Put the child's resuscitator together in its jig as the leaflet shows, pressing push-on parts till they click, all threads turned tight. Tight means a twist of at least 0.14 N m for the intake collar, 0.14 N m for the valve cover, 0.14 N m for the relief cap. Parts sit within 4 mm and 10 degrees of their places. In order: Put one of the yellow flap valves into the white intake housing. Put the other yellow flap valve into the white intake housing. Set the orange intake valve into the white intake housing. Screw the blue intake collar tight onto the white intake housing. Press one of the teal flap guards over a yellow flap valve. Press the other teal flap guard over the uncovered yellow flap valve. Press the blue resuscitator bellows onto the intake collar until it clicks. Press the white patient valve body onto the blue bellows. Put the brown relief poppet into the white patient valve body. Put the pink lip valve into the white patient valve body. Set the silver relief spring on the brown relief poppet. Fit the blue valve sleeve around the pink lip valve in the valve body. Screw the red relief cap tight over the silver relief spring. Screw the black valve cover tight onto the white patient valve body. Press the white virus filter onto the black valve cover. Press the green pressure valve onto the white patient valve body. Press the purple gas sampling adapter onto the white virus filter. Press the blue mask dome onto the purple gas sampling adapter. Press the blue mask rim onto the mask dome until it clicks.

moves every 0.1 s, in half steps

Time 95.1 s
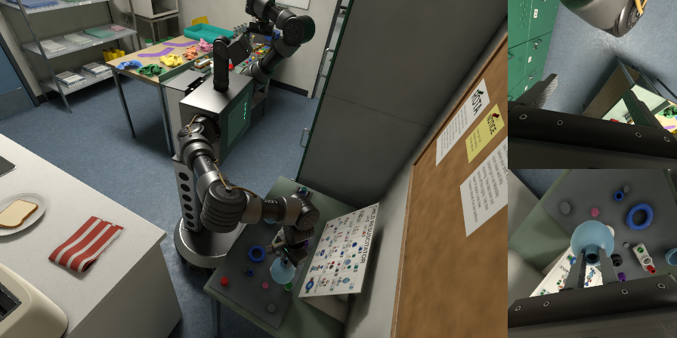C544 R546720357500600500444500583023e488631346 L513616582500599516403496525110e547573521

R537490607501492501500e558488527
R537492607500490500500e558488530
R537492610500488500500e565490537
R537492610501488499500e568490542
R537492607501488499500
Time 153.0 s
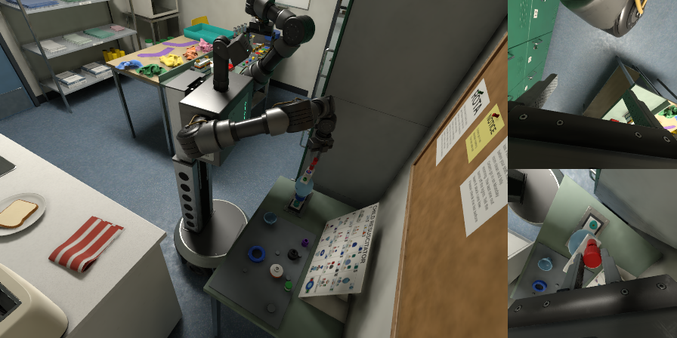C544 R587701475500600500594500533028e543616433 L513616582500599516403496525110e547573520

R499524501
R499530501
R500528500500508500500
R500516500500544500500
R500506500500584500500e503510497
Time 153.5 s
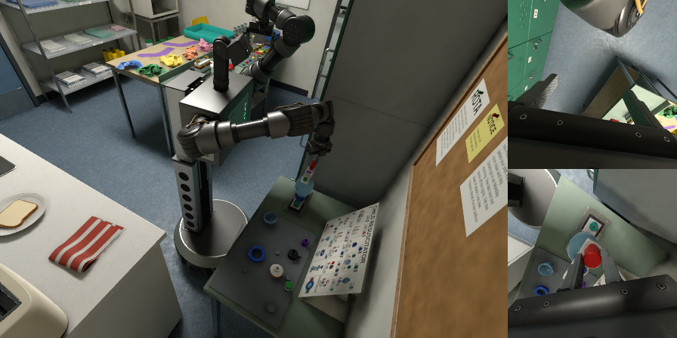C544 R587707476500600500597500522028e545620433 L513616582500599516403496525110e547573520

R501504499500606500500
R501502499500612500500e501504499
R501502499500614500500e500502497
R501502499500612500500e500500500
R500502497500612500500e499498499
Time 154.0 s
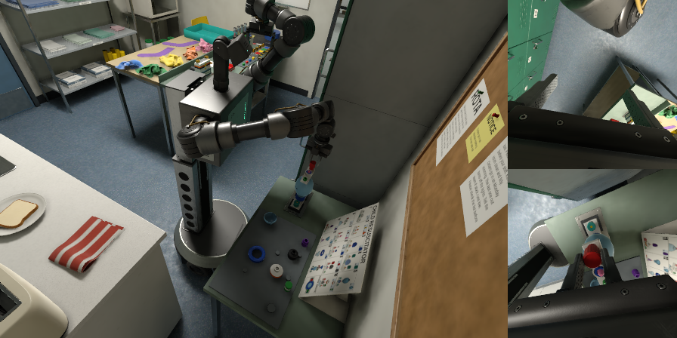C544 R587707476500600500574500433028e545621433 L513616582500599516403496524110e546573520

R500502497500612500500e500500497
R500502497500612500500e501502499
R501502499500612500500e501502499
R500500500500612500500e500500497
R499500499500612500500e500500497
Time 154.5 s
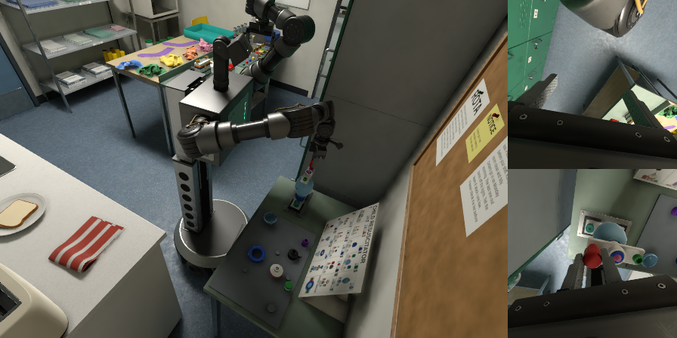C544 R587707475500600500485500401028e545621433 L513616582500599516403496525110e547573520

R499500499500612500500e499498499
R499500499500614500500e500502497
R499500499500612500500e500500497
R500500500500612500500e500498500
R500500500500610500500e500500500
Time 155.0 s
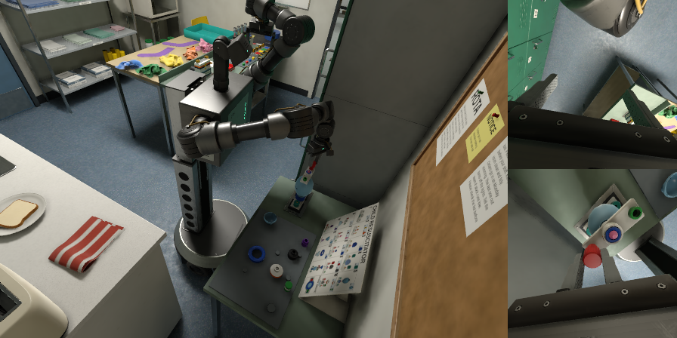C544 R587707475500600500409500459028e545621432 L513616582500599516403496525110e546573520

R500500500500610500500e500500500
R500500500500612500500e500502497
R500500500500612500500e500500500
R500500500500612500500e500500500
R499500501500612500500e500500500
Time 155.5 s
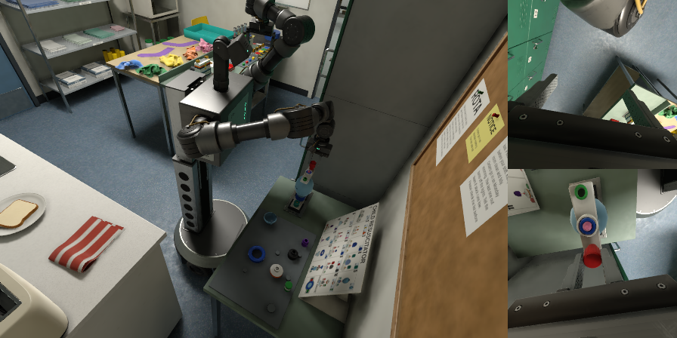C544 R587707475500600500415500552028e545621432 L513616582500599516403496525110e546573520

R499500501499612499500e499498499
R500500500499608499500
R500500500500582500500
R500500500500556500500e500502500
R500500500500540500500e497490506
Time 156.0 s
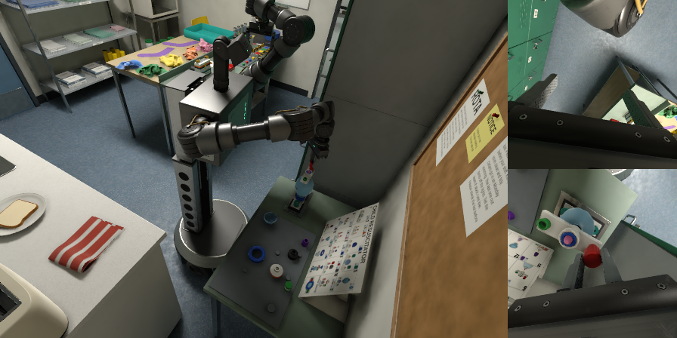C544 R587707475500600500478500598028e546622432 L513616582500599516403496525110e546573520

R500500500500536500500
R500500500500536500500
R500500500500536500500
R500500500500524500500
hold
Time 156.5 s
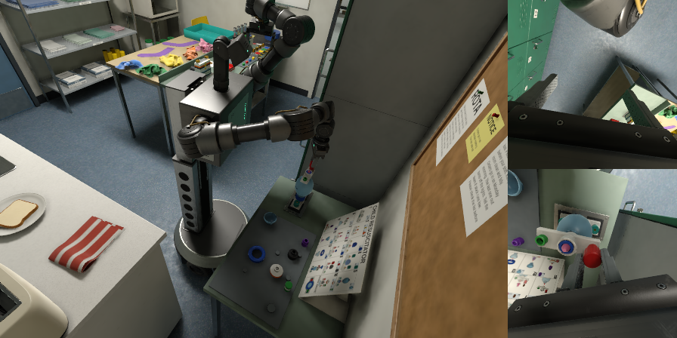C544 R587707475500600500508500600028e546623432 L513616582500599516403496525110e546573520

hold
hold
hold
R499500499
R497500500
hold
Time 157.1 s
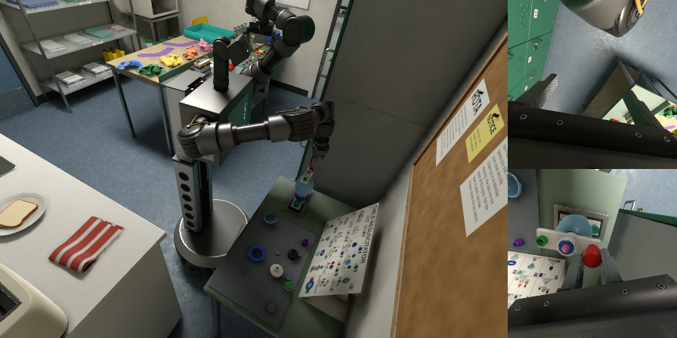C544 R587707475500600500508500600028e546623431 L513616582500599516403496525110e546573520

hold
hold
R499500499499500501510
R499500499500500500509
hold
hold
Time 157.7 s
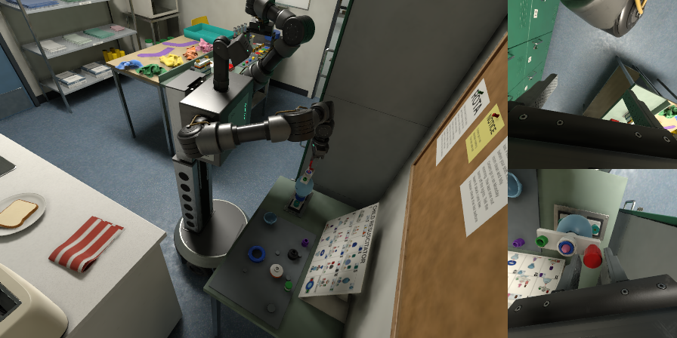C544 R587707475501600500508500600038e546623431 L513616582500599516403496525110e546573520

R499500501499476501500
R500500500499432501500e494480511
R501500501500398500500
R500500500500386500500
R500500500500384500500e489470511
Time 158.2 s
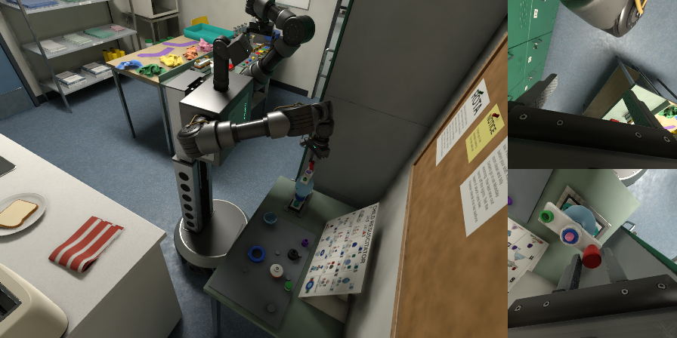C544 R587707476500600500450500587037e545619433 L513616582500599516403496525110e547573520

R499500499500384500500
R499498499500384500500
R500498500500384500500
R501500501500384500500
R500500500500386500500e497492506
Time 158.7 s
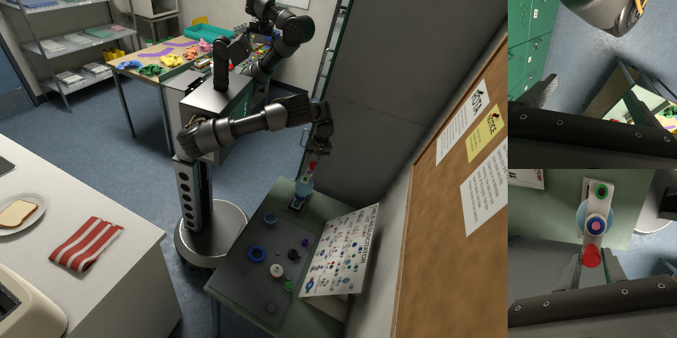C544 R587707475500600500400500502037e542612437 L513616582500599516403496525110e546573520

R500500500500386500500e500500500
R500500500500386500500e500502497
R500500500500384500500e500500500
R500498500500384500500e500500500
R500498500500384500500e500500500
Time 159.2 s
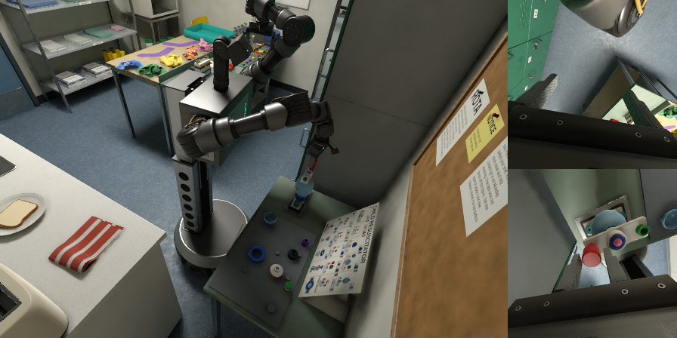C544 R587707475500600500446500416037e542612437 L513616582500599516403496525110e546573520

R500500500500386500500e500500500
R500500500500384500500e500500500
R500500500500384500500e501502499
R500500500500384500500e500500500
R500500500500384500500e500500500
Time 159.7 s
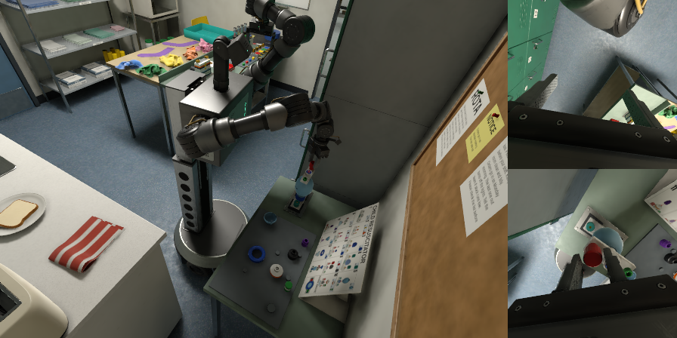C544 R587707475500600500544500410037e542612437 L513616582500599516403496525110e546573520

R499500499500386500500e500500500
R500500500500382500500e500500500
R500500500500384500500e500500500
R500500500500384500500e499498501
R500500500500384500500e500500500
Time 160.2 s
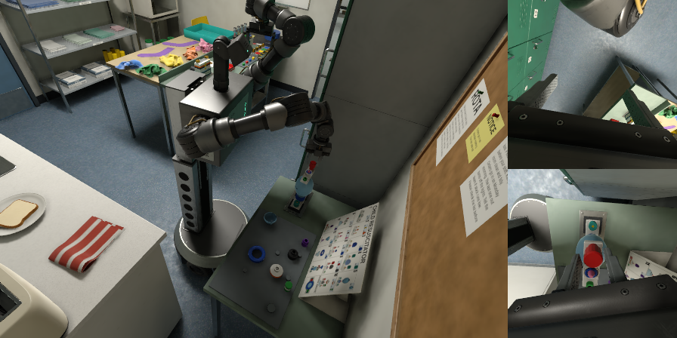C544 R587707475500600500600500490037e542612437 L513616582500599516403496525110e546573520

R500498500500384500500e500500500
R500498500500384500500
R500500500500386500500
R499500499499410501500
R499500499499452501500
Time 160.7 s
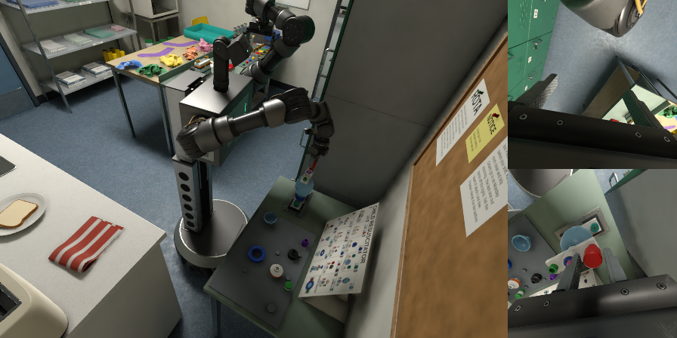C544 R587707475500600500565500576037e540609439 L513616582500599516403496525110e546573520

R500500500500486500500
hold
R499500499500500500463
hold
hold
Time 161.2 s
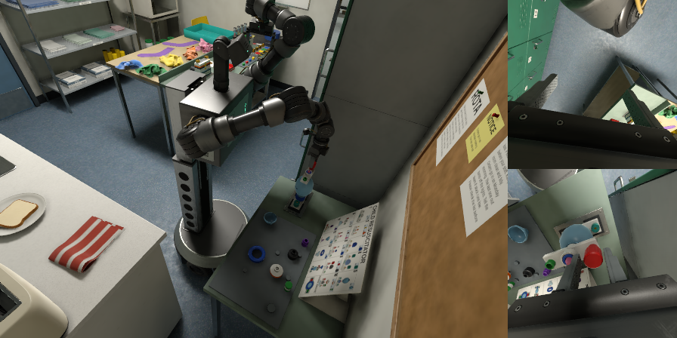C544 R587707475500600500560500580036e540609440 L513616582500599516403496525110e546573520

hold
hold
hold
R500500500500526500500
R500500500500570500500
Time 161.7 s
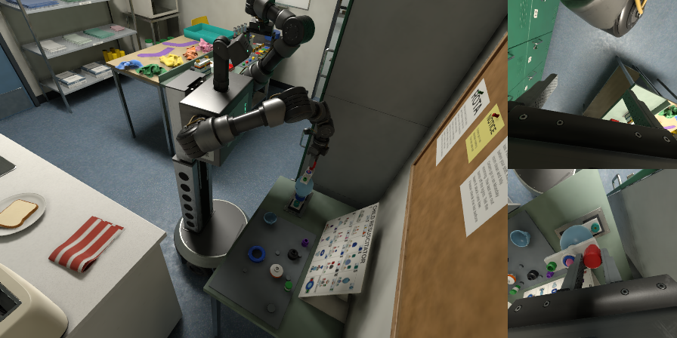C544 R587707476500600500569500572028e540609439 L513616582500599516403496525110e546573520

R500500500500602500500
R501500499501614499500
R501500499500616500500
R499500499500616500500
R499500499499616499500
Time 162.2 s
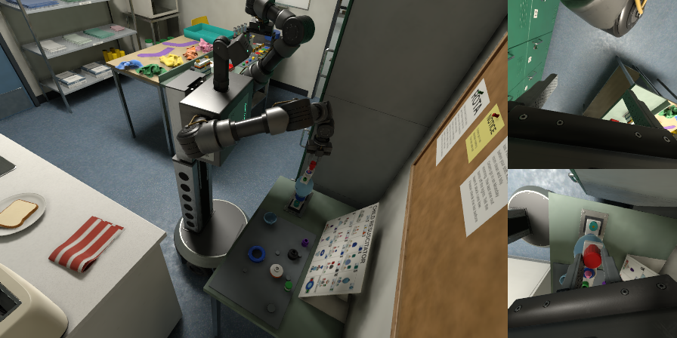C544 R587707475500600500598500481028e543616435 L513616582500599516403496525110e546573520

R499500499499616499500
R500500500500618500500
R499500499500614500500e507518493
R499500499500616500500e504508501
R499500499499616501500e500502500
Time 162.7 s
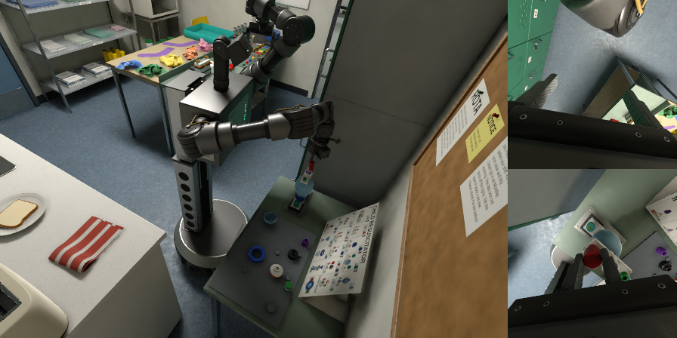C544 R587707475500600501534501406028e545621432 L513616582500599516403496525110e546573520

R499500499499616501500e500500506
R497500500499614501500e500500503
R497500500497616500500e500500506
R499500499499616501500e500498506
R499500499499618501500e500498506
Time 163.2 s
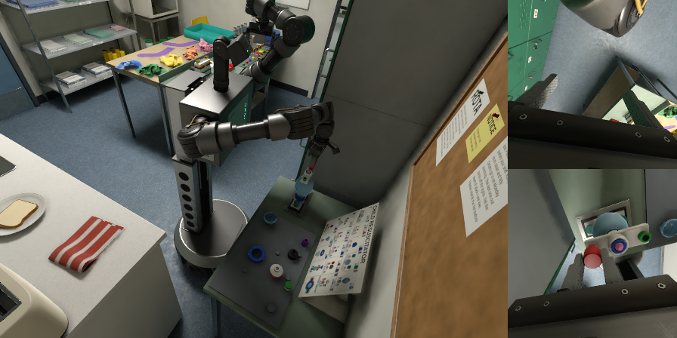C544 R587708475500600501438501422028e545621432 L513616582500599516403496525110e546573520

R499500499499616501500e500500503
R499500501499616501500e500500506
R499500501499616501500e499498507
R499500501499616501500e500502506
R499500499500616500500e500500503
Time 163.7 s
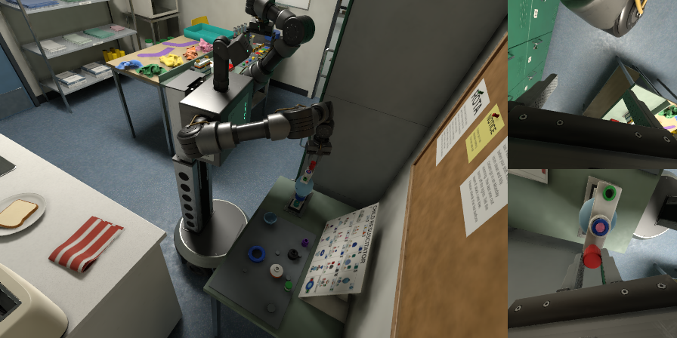C544 R587708475501600500401501513028e545621432 L513616582500599516403496525110e546573520

R499500499500616500500e500498503
R499500499501616501500e500500500
R499500501501618501500e501500504
R500500500500616500500e501504501
R500500500500616500500e501504501
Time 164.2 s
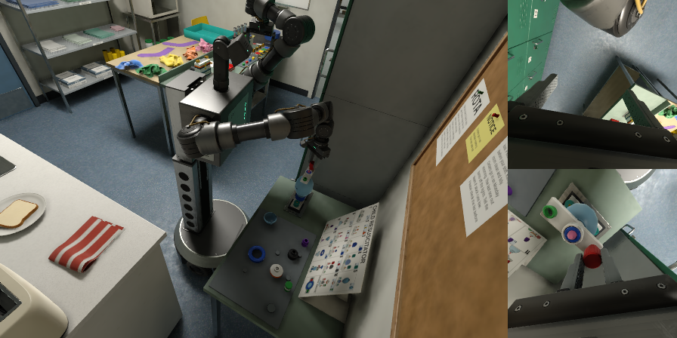C544 R587708475501600500460501591028e545621432 L513616582500599516403496525110e546573520

R500500500501616501500
R500500500500592500500
R500500500500548500500e501506499
hold
hold
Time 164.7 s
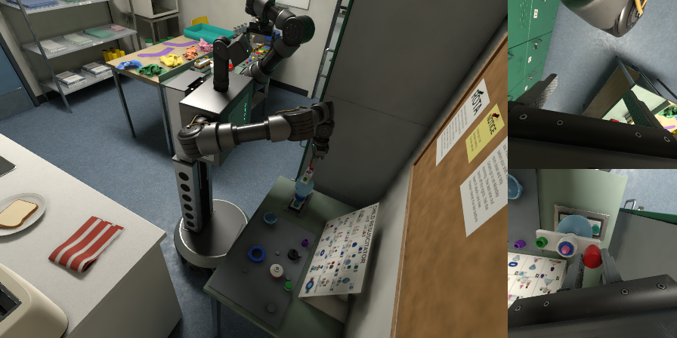C544 R587708475500600499510501599028e546623432 L513616582500599516403496525110e546573520

hold
R500500500501500501510
R500498500501500501509
hold
hold
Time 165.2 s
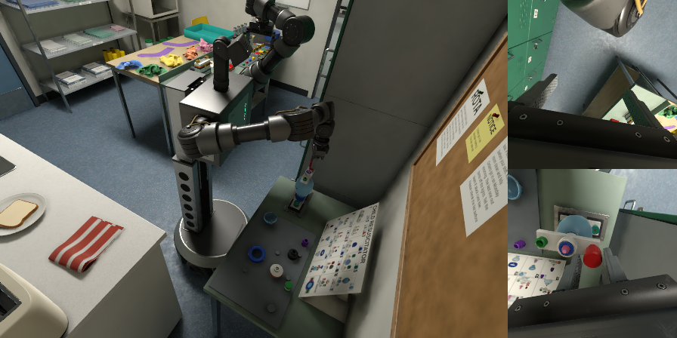C544 R587708475500600500510500599037e546623432 L513616582500599516403496525110e546573520

R500500500500494500500
R500500500500456500500
R500500500500412500500
R499500499500388500500
R500500500500384500500e489468508
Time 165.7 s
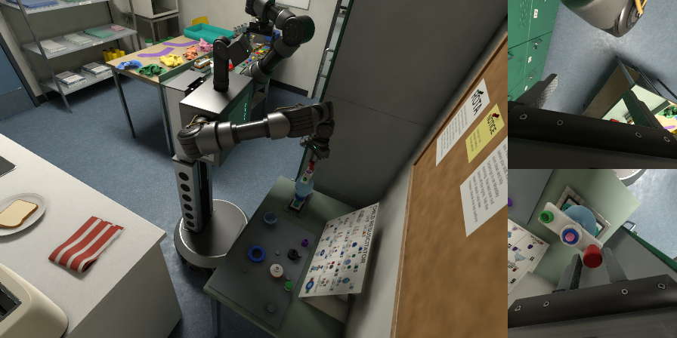C544 R587708475500600500452500588037e545621433 L513616582500599516403496525110e546573520

R499500501500386500500
R500500500500384500500
R500500500500384500500
R500498500500384500500
R500498500500384500500e493484507
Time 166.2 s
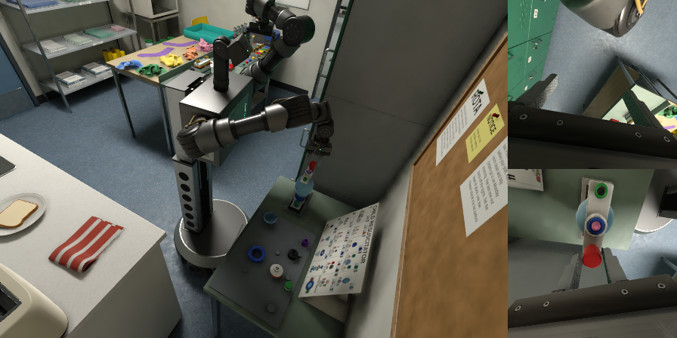C544 R587708475500600500400500504037e543614436 L513616582500599516403496525110e546573520

R499500499500384500500e497494500
R499500499500384500500e501502496
R500500500500384500500e501504496
R500500500500386500500
R500500500500386500500e499496501
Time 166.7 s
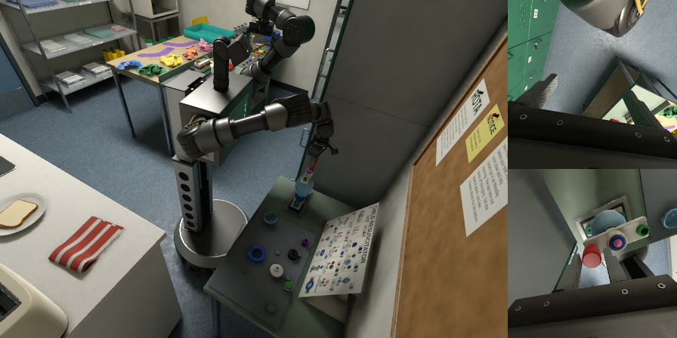C544 R587708475500600500445500417037e542613437 L513616582500599516403496525110e546573520

R500498500500384500500e500502497
R500500500501386501500
R500500500500386500500e500500500
R500500500500382500500e501500499
R500500500500382500500e503504497
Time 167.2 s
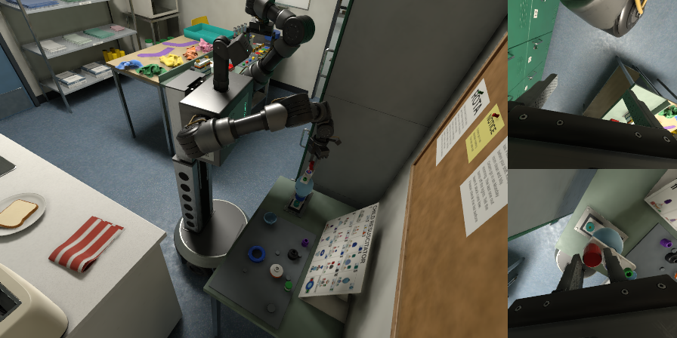C544 R587708475500600500543500410037e542613437 L513616582500599516403496525110e546573520

R500500500500384500500e501502499
R500500500500384500500e500500500
R499500499500384500500e499498501
R499500499500384500500e500500500
R500500500500384500500e500502500
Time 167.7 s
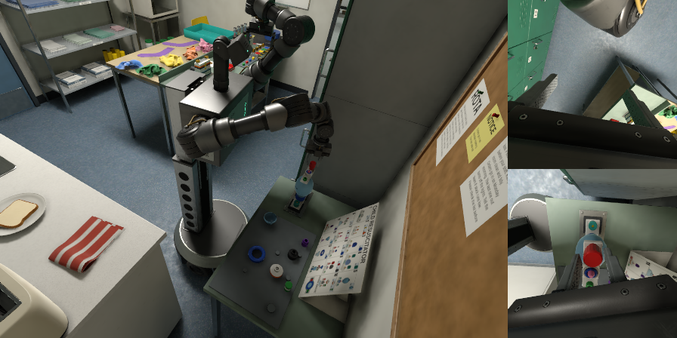C544 R587708475500600500599500489037e542613437 L513616582500599516403496525110e546573520

R500498500500386500500e500500500
R500500500500384500500e500498503
R500500500500384500500
R500500500500392500500
R500498500500428500500
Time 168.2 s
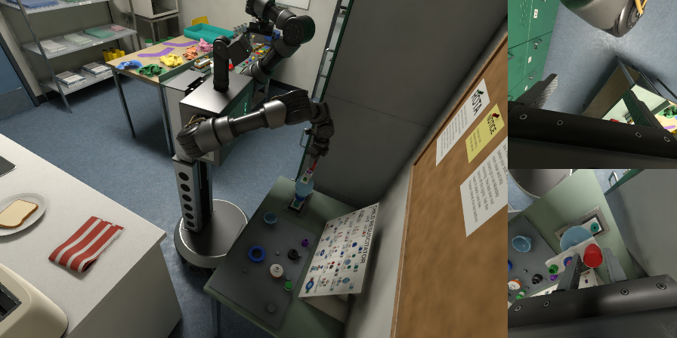C544 R587708475500600500565500576037e541610438 L513616582500599516403496525110e547573520

hold
hold
R499500499500500500463
hold
hold
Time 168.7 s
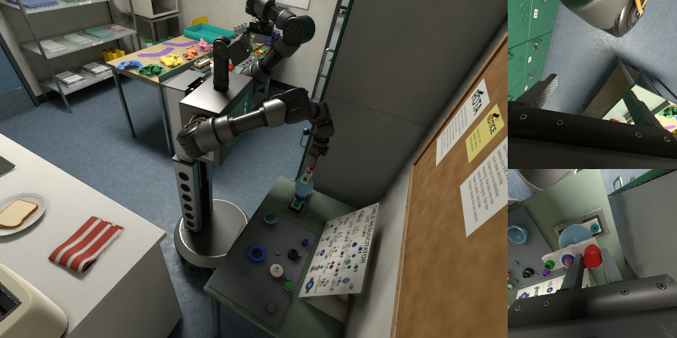C544 R587708475500600500560500580029e541609439 L513616582500599516403496525110e547573520

R500500500
R500500500500508500500
R500500500500546500500
R500500500500588500500
R500500500500610500500
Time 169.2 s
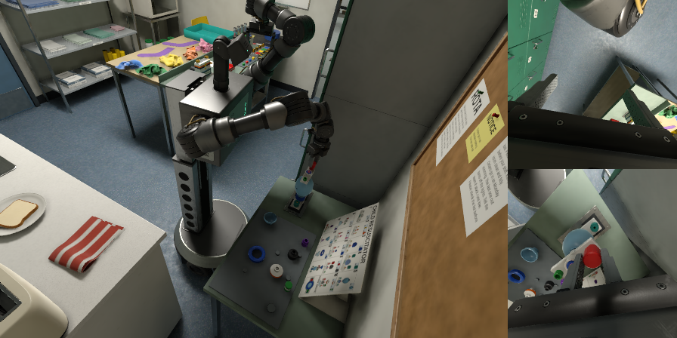C544 R587708475500600500587500550028e542612437 L513616582500599516403496525110e547573520

R499500499500614500500
R499500499500616500500
R499500499500616500500
R500500500500616500500
R500500500500616500500
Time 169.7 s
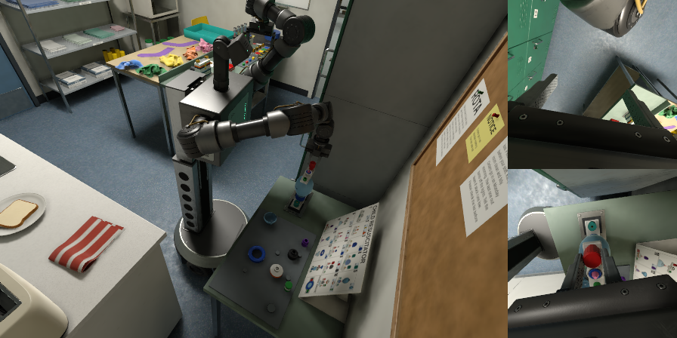C544 R587708475500600500588500452028e545619433 L513616582500599516403496525110e547573520

R499500499500616500500e506518494
R499500499500616500500e503510497
R497500500500616500500e501504499
R497500500500616500500e500498503
R500500500500616500500e500500503
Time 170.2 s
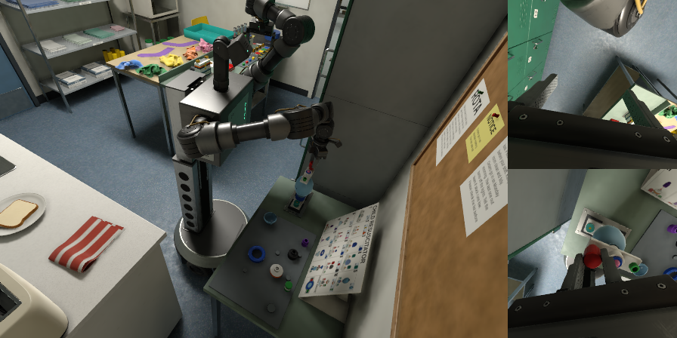C544 R587708475500600500504500400028e545621432 L513616582500599516403496525110e546573520

R500500500499616501500e500502503
R500500500500616500500e501502501
R499500499500616500500e500498500
R499500499500616500500e499496501
R497500500500616500500e500500503
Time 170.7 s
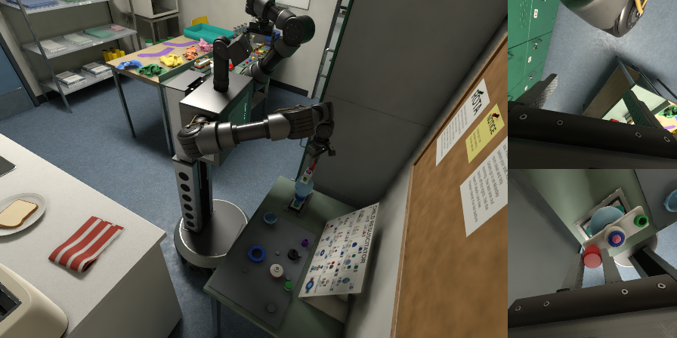C544 R587708475501600500417501444028e545621432 L513616582500599516403496525110e546573520

R499500501500616500500e500500503
R500500500500616500500e500500503
R500500500501616501500e501500504
R500500500501616501500e501504499
R500500500500614500500e501502501
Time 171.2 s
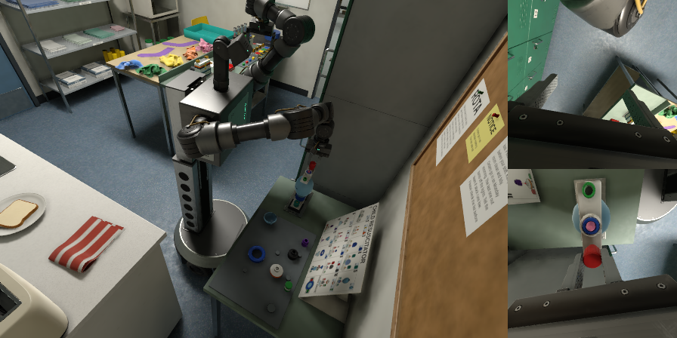C544 R587708475500600500409500542028e545622432 L513616582500599516403496525110e546573520

R497500500500616500500e500498503
R497500500500618500500e500500500
R500500500500616500500e500502500
R500500500501616501500
R500500500500608500500e504516496
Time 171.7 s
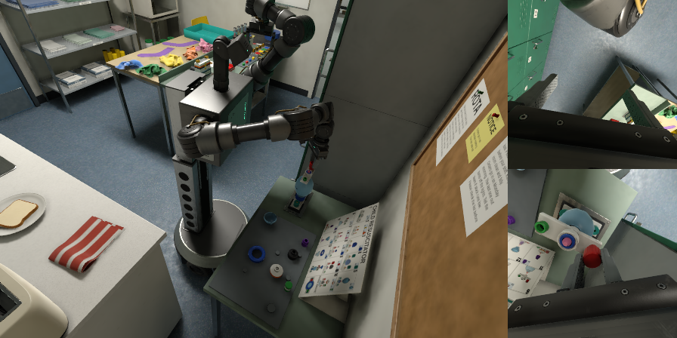C544 R587708475500600500489500599028e546623432 L513616582500599516403496525110e546573520

R500500500500570500500
R500500500500528500500
hold
hold
hold
R499500499500500500510
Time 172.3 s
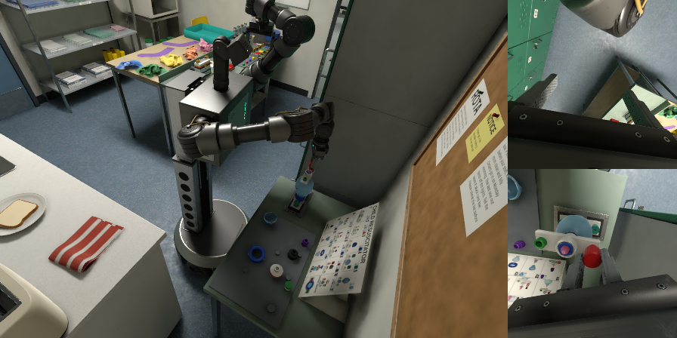C544 R587708475500600500511500599028e546624432 L513616582500599516403496525110e547573520

R499500499500500500509
hold
hold
R500498500500476500500
R500498500500434500500
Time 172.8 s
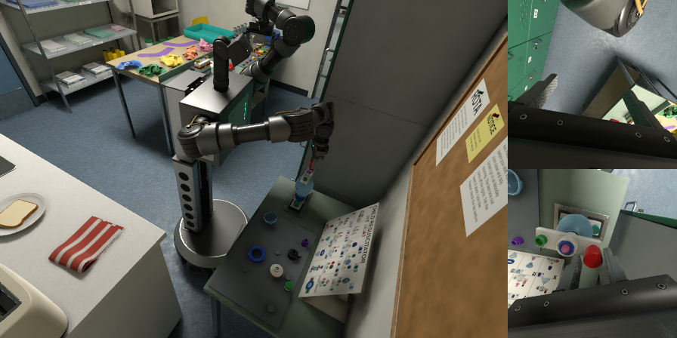C544 R587708475500600500499500600037e546624432 L513616582500599516403496525110e547573520

R500500500500402500500
R500500500500390500500e492470511
R500498500500390500500
R500498500500390500500
R499500501500390500500
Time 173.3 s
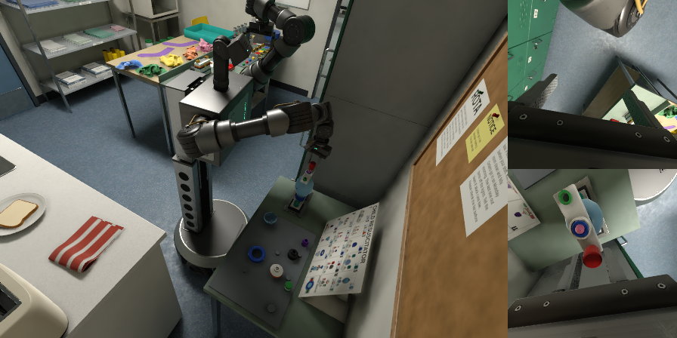C544 R587708475500600500418500557037e544617434 L513616582500599516403496525110e547573521

R500500500500390500500e489472517
R500500500500388500500
R500498500500388500500e494486508
R500498500500390500500e500500500
R500500500500388500500
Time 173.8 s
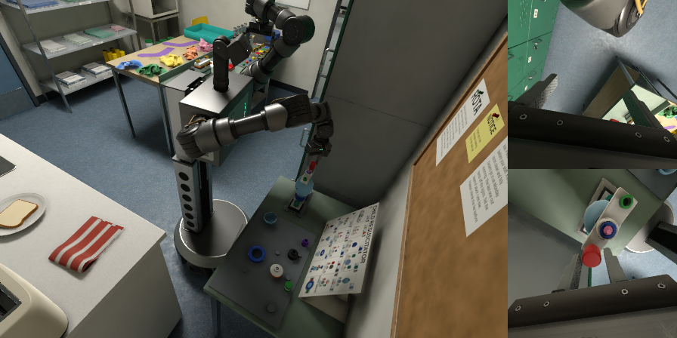C544 R587708475500600500407500463037e542613436 L513616582500599516403496524110e546573520

R500502500500390500500e499498501
R500500500500390500500e501502499
R500500500500388500500e503506497
R500500500500390500500e501502499
R500500500500390500500e500500500
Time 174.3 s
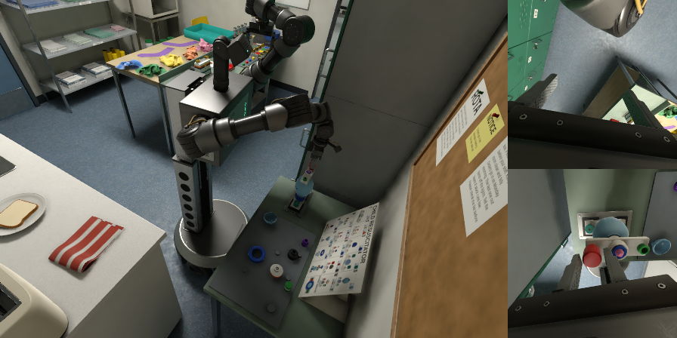C544 R587708475500600500480500402037e542613436 L513616582500599516403496525110e546573520

R500498500500388500500e500500500
R500500500500390500500e500502497
R500500500500390500500
R499500499500388500500e499496501
R499498501500390500500e501502499
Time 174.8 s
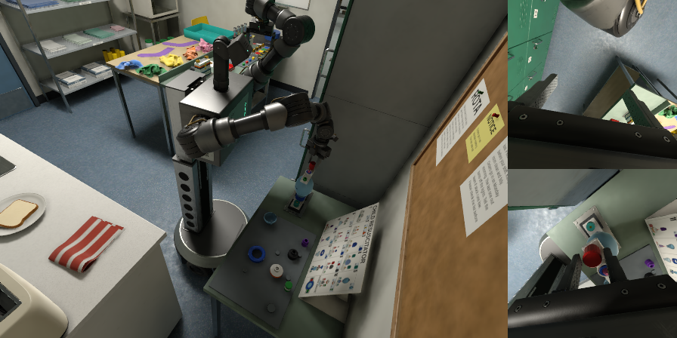C544 R587708475500600500570500429037e542612437 L513616582500599516403496525110e546573520

R500500500500390500500e503506497
R500500500500388500500e500500500
R499500499500412500500
R500500500500454500500
R500500500e501504499
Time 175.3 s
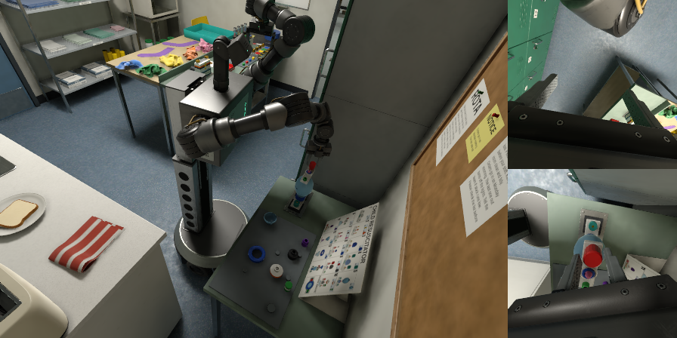C544 R587708475500600500600500491037e542612437 L513616582500599516403496525110e546573520

hold
R500500500500502500495
hold
hold
R500500500500500500495
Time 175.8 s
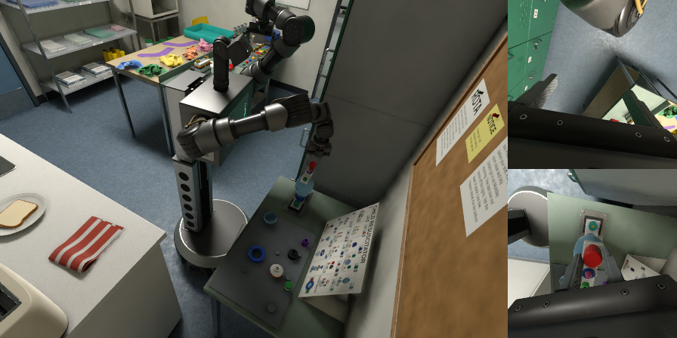C544 R587708475500600500600500490029e542613437 L513616582500599516403496525110e546573520

hold
R499500499500500500495
hold
hold
R500500500500522500500
R500500500500562500500
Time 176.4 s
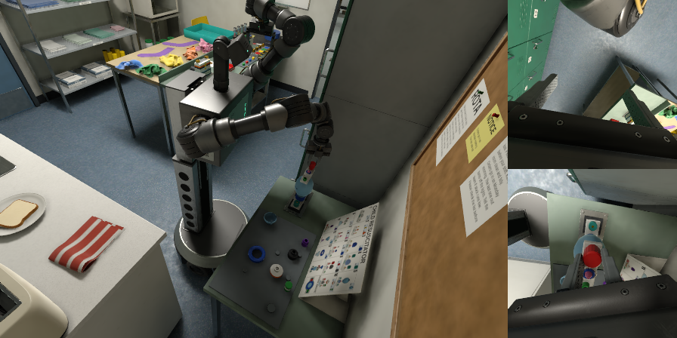C544 R587708475500600500599500485029e542613436 L513616582500599516403496525110e546573520

R500500500500594500500
R500500500500606500500
R500500500500606500500
R500500500500604500500
R497500500500606500500
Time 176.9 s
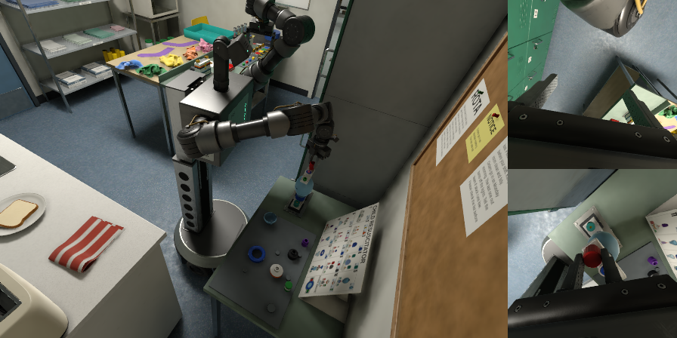C544 R587708475500600500551500414029e545620433 L513616582500599516403496525110e546573520

R499500499500606500500e504512493
R500500500500606500500e501504499
R500500500500604500500e499498501
R500500500500606500500e500500503
R499500499500608500500e500500500
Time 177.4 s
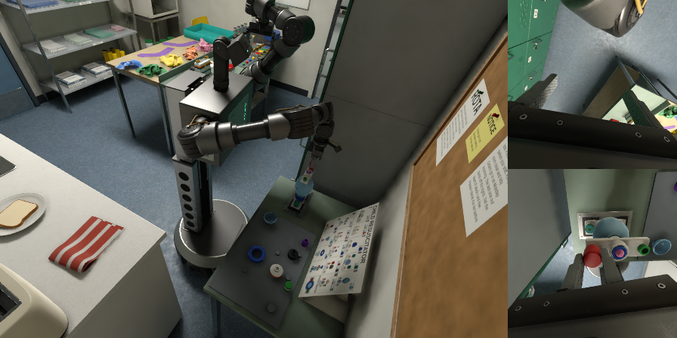C544 R587708475500600500461500408029e545622432 L513616582500599516403496525110e546573520

R499500499500596500500
R499500499500578500500e500498500
R500500500500564500500
R500500500500558500500
R500500500500544500500e501504501
